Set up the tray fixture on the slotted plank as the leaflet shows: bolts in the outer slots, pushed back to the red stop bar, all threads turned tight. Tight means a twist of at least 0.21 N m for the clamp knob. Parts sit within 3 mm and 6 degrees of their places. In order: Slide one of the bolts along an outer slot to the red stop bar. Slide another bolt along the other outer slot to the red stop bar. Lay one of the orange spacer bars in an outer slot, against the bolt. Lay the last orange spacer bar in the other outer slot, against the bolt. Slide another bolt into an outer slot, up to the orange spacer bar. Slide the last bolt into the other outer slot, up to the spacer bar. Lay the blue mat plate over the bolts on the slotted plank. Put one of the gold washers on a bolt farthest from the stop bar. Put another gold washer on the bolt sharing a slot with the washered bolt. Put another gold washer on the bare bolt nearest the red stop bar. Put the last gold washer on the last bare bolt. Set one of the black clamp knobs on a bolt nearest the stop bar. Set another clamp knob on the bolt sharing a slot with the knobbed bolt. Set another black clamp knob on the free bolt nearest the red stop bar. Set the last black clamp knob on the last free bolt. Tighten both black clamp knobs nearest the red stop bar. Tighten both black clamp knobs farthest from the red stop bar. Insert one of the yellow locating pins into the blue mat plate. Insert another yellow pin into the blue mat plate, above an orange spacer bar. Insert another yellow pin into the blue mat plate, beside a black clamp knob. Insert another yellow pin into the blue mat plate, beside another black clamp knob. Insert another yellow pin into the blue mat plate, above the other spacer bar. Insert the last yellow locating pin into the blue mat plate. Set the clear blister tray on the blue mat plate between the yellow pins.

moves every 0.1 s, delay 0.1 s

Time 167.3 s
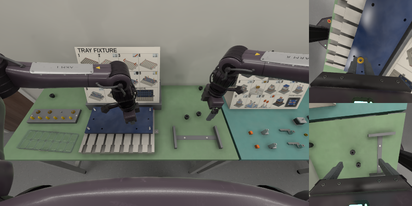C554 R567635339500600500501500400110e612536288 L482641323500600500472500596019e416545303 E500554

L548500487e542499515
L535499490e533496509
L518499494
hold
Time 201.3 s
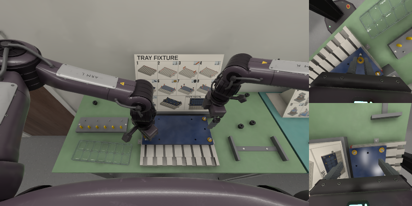C554 R566636329500600500501500400110e616537284 L492645306500600499428500570020e425546307 E500554

L499511499
L499507499
L499503499
L499501499
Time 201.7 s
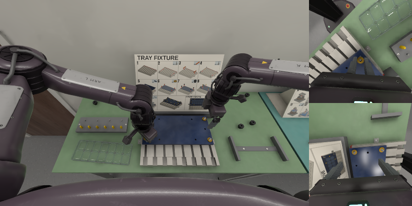C554 R566636329500600500501500400110e617537283 L492649306500600499428500570020e426548307 E500554

hold
hold
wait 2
L498500499
hold
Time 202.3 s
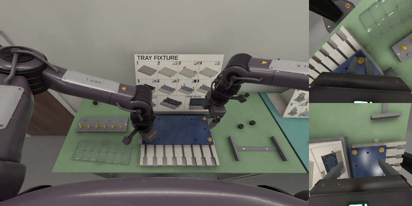C554 R566636329500600500501500400110e617537284 L492650306500600499428500570020e426548307 E500554

hold
hold
L499503499
L499507499
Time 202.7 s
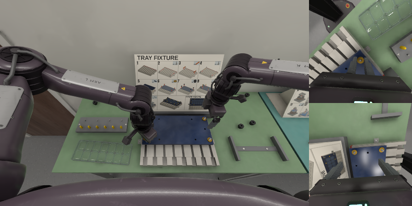C554 R566636329500600500501500400110e617537284 L492650306500600499428500570020e426549307 E500554

L499508499
L499507500500500500511
L499504499
hold
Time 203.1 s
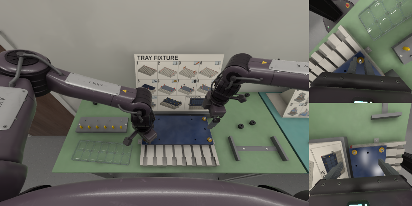C554 R566636329500600500501500400110e617537284 L492653306500600499428501570020e426551307 E500554

hold
hold
hold
hold
L499500500
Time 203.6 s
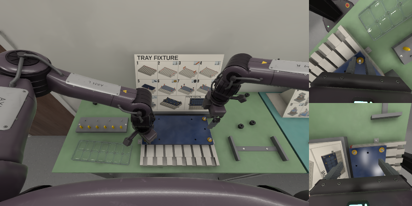C554 R566636329500600500501500400110e617537284 L492653306500600499428500570031e426551307 E500554

L499498500
L498485500500498500500
L495471502500495500512e492483497
L483469511500495500500e481480493
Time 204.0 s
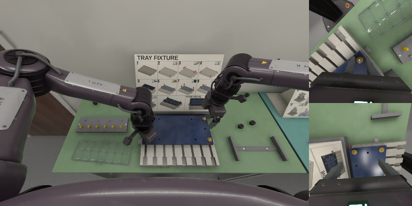C554 R566636329500600500501500400110e617537283 L491649306500600499427501568038e424547306 E500554

L470475520500496500500e470482488
L460486528e466487485
L453496533500499500500e469494484
L452499536e472496484
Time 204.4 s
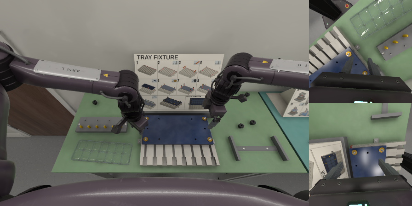C554 R566635329500600500501500400110e617537284 L477640316500600499423501564043e410541300 E500554

L452500535500499500500e477497485
L452500535
L452499535501499500500
L452500534
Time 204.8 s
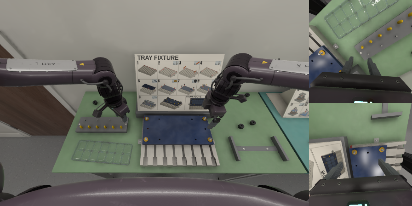C554 R567636329500600500501500400110e617537283 L456640332500600499423501563043e400540293 E500554

L452500535
L452500535500499500500e500499500
L453499535e505499504
L453499535501499501500e507501506
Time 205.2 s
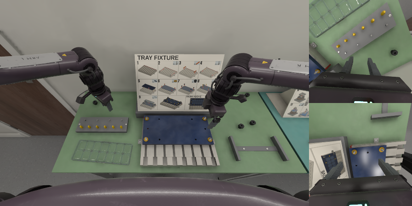C554 R567636329500600500501500400110e617537283 L434641348501600499422501562043e399540291 E500554

L454500535e512504510
L455504533501499500500
L459509530501498500500
L471519521500494501500e522527518
